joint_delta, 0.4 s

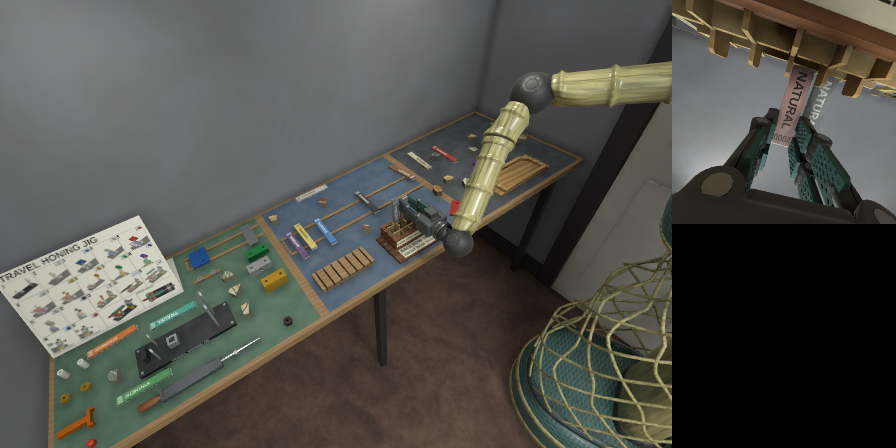R joints 82 -6 51 82 13 107 -48, 812 147 149, 93 -37 -3, 37 93 0, 24. Torso joints 828. Base. Camera 415 940 954, 49 -52 -71, -80 -59 -11

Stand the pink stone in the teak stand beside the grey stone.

R501501503502504497496514 B500500500
